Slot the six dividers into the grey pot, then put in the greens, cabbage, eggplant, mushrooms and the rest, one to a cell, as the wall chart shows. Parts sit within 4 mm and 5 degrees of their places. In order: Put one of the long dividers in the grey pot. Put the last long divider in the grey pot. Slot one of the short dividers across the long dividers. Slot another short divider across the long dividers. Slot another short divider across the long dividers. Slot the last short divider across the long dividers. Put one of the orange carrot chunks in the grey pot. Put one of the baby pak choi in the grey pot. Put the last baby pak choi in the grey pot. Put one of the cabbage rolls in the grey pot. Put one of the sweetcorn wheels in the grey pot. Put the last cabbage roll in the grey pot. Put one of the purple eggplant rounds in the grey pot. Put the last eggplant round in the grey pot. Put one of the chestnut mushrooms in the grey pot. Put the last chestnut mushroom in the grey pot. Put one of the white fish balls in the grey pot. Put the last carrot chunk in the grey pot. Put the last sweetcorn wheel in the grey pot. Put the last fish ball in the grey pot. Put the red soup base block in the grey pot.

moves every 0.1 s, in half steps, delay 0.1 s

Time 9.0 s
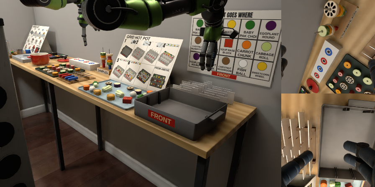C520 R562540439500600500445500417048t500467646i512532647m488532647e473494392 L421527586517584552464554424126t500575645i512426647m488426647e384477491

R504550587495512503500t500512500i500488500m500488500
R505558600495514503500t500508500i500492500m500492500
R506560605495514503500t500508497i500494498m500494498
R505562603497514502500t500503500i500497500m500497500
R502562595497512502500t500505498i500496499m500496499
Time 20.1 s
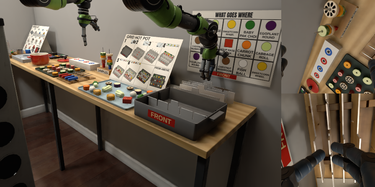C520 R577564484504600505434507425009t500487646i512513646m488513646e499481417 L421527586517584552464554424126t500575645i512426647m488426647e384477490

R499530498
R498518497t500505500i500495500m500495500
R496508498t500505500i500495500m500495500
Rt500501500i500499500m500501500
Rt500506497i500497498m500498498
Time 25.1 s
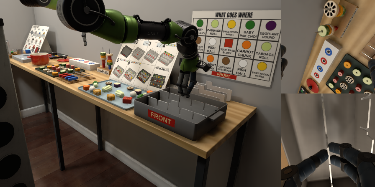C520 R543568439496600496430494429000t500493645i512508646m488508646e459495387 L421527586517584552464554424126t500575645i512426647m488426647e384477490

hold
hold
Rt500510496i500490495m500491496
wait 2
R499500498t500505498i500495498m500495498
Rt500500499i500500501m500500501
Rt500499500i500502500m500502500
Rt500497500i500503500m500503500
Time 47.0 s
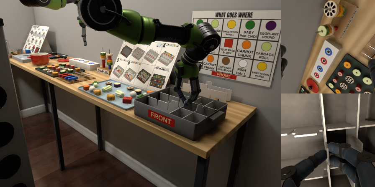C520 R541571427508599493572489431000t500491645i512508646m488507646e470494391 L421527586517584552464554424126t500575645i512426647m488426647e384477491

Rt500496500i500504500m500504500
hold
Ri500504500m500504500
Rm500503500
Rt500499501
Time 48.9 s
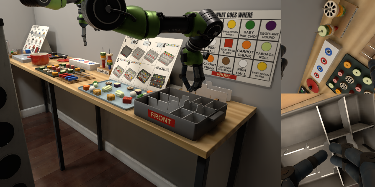C520 R546561436506599492552490415002t500491643i512510645m488510645e473494392 L421527586517584552464554424126t500575645i512426647m488426647e384477491

R533498557502550499500t500497502i500502501m500502501
R532498556503550501500
R532498556503548501500t500499501m500501501
R535498556503548498500
R535498556503548498500
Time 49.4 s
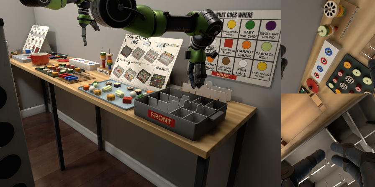C520 R553560447502600491521490403009t500487646i512512646m488512646e479492396 L421527585517584552464554424126t500575645i512426647m488426647e384477490

R535498556503550498500
R532498556502550499500
R532498556502550499500
R533498557502548499500
R535496556503548498500
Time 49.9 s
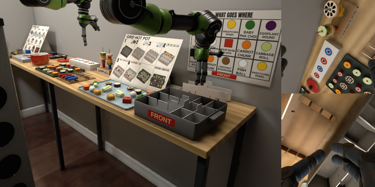C520 R560561458500600491488491401009t500487646i512513647m488512647e485490402 L421527586517584552464554424126t500575645i512426647m488426647e384477490

R535498556503548498500
R534498555502550499500
R534498555502550499500
R532496556502548499500
R531498554503546498500
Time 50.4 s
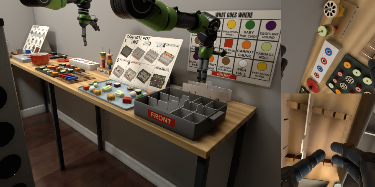C520 R567561470497600493456492411009t500487646i512513647m488512647e492487409 L421527586517584552464554424126t500575645i512426647m488426647e384477490

R526502545502538499500
R521508534502530499500
R513508520502518499500
R505504509502510499500
hold
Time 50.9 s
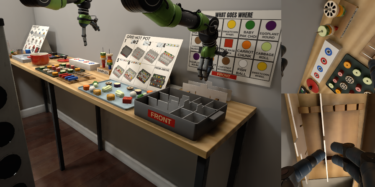C520 R572562478495600494435493425009t500487646i512513647m488512647e498482416 L421527586517584552464554424126t500575645i512426647m488426647e384477490

hold
hold
hold
R497516499
R497532499
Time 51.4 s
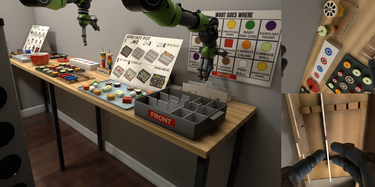C520 R573562479496600495433493426009t500487646i512513647m488512647e498482417 L421527585517584552464554424126t500575645i512426647m488426647e384477490

R497544499
R499542498t500504500i500496500m500496500
R499530498t500505500i500495500m500495500
R499518498t500505500i500495500m500495500
Rt500505500i500495500m500495500
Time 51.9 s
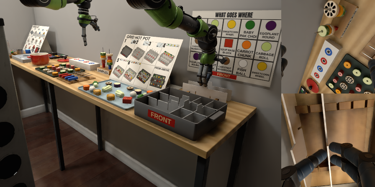C520 R573570479495600495433493426001t500491646i512509647m488509647e501479419 L421527586517584552464554424126t500575645i512426647m488426647e384477490

Rt500502499i500498499m500498499
Rt500507496i500495497m500495497
Rt500511494i500491496m500492496
Rt500512494i500491496m500491496
Ri500491496
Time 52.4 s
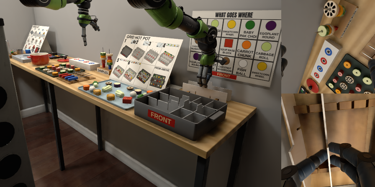C520 R573570479496600495433493426000t500492645i512508646m488508646e501479419 L421527586517584552464554424126t500575645i512426647m488426647e384477490

R497486499m500491496
R496464498
R496432498i500491496
R496400498
R490388492500494500500
R481396481498482501500
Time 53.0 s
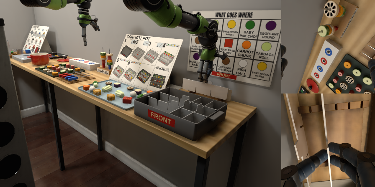C520 R573563479496600495433494426000t500493645i512508646m488508646e498482417 L421527586517584552464554424126t500575645i512426647m488426647e384477490

R468424468498470501500
R459456457498458501500
R455480453498452501500
R451492450500450500500
R451496450500450500500
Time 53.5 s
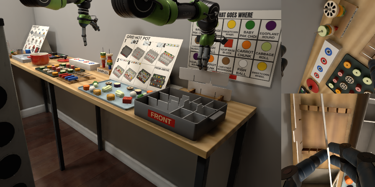C520 R567549473497600494449493414000t500493645i512508646m488508646e491487410 L421527586517584552464554424126t500575645i512426647m488426647e384477490

R451500450500448500500
R451500450498448501500
R451500450498448501500
R449498451498448501500
R450498449500448500500
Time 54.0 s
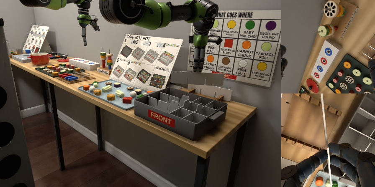C520 R558549464500600493482493402000t500493645i512508646m488508646e483491402 L421527586517584552464554424126t500575645i512426647m488426647e384477490

R450500449499448503500
R450500449499448503500
R451500450498450501500
R450500449500450500500
R449500451500448500500
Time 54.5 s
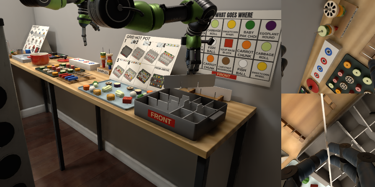C520 R548549454502600493517492402000t500493645i512508646m488508646e476493396 L421527585517584552464554424126t500575645i512426647m488426647e384477490

R450500449498448501500
R451500450498448501500
R451498450498450501500
R451500450498450501500
R451500450498450504500
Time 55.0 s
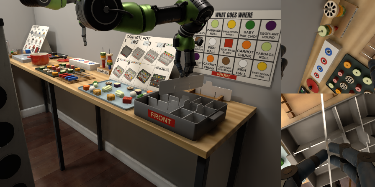C520 R539549445505600493550492414000t500493645i512508646m488508646e469494392 L421527586517584552464554424126t500575645i512426647m488426647e384477490

R458508458494456506500
R474518474492470510500
R487520487490484511500
hold
R499506498
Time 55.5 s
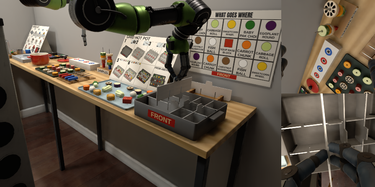C520 R532551438503600491571492430000t500493645i512508646m488508646e466495390 L421527585517584552464554424126t500575645i512426647m488426647e384477491

hold
hold
hold
R497500499497500499500
R498504501494500501500
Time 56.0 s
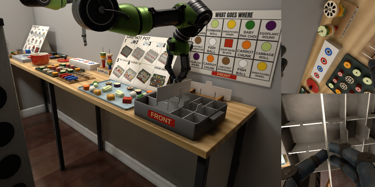C520 R532552437501599489572492431000t500493645i512508646m488508646e467494391 L421527586517584552464554424126t500575645i512426647m488426647e384477490

R501512502
R501518502495500503500
R504518502
R505516504500500500500
R502512503503500498500
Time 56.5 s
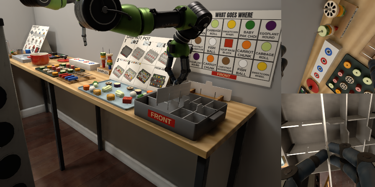C520 R532555438500599486572491431000t500493645i512508646m488508646e469494392 L421527586517584552464554424126t500575645i512426647m488426647e384477491

R499514498506500494500
R495518496
R494522494506500494500
R493528493506500494500
R492532491509500492500
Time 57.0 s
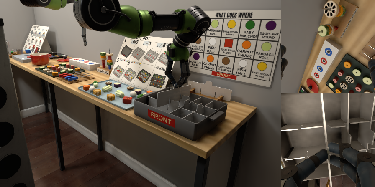C520 R532558438502599489572490431000t500493645i512508646m488508646e468494391 L421527585517584552464554424126t500575645i512426647m488426647e384477490

R492536491507500493500
R493538493506500494500
R495540496
R496540498
R499534498
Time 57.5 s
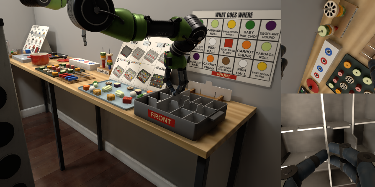C520 R531566437506600493571491431000t500493645i512508646m488508646e465495389 L421527586517584552464554424126t500575645i512426647m488426647e384477490

R499526498
hold
Rt500510496i500490496m500490496
hold
hold
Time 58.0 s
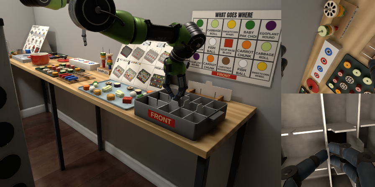C520 R531571437507600493571490431000t500493645i512508646m488508646e465495390 L421527586517584552464554424126t500575645i512426647m488426647e384477490

Rt500505498i500495498m500495498
Rt500501500i500501500m500501500
Rt500499500i500502500m500502500
Rt500497500i500503500m500503500
R499502498t500496500i500503500m500503500
Rt500495500i500504500m500504500
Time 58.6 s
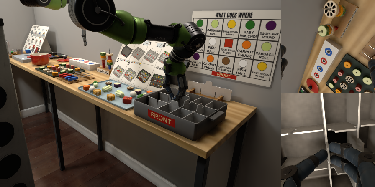C520 R531571437507600493571490431002t500491645i512510646m488510646e465495390 L421527586517584552464554424126t500575645i512426647m488426647e384477491

Rt500496500
Rt500497500
Rt500498500i500502500
Ri500501500m500501500
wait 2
R500468500
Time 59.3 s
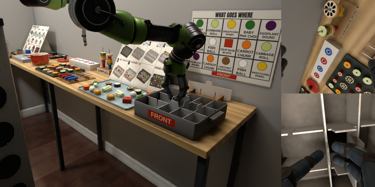C520 R531571437507600493571490431013t500485645i512514646m488514646e465495390 L421527586517584552464554424126t500575645i512426647m488426647e384477490

R502442503502504499500
R515432517507516500500t500503499i500497499m500497499
R531444531512530500500t500502500i500498500m500498500
R545466543514540501500t500504499i500497499m500497499
R551482549517546501500t500508497i500494498m500494498
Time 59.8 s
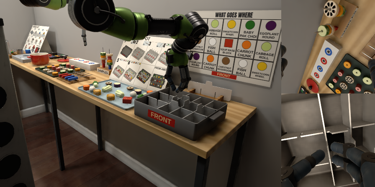C520 R535561441506600497562494422008t500487645i512512646m488512646e466495390 L421527585517584552464554424126t500575645i512426647m488426647e384477490

R552494550517548501500t500501500i500499500m500499500
R553498552519548500500t500497501i500502501m500502501
R550498551519548500500
R551498553518548498500i500502501m500502501
R550498551518548498500t500499501
